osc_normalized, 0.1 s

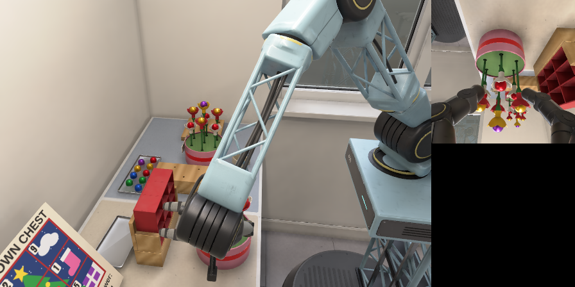R 547 301 213, 5 -67 -74, 100 4 3, 60, tips 0 -43 176, 30 124 157, 0 41 178, -30 125 157. Base. Camera 473 820 786, 13 -83 -54, -99 -16 0

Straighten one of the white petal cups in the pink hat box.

[-0.001, 0.083, 0.094, 0.000, 0.000, 0.000, 0.09, 0.000, 0.000, 0.000, 0.000, 0.000, 0.000, 0.000, 0.000, 0.000, 0.000, 0.000, 0.000, 0.000, 0.000, 0.000]
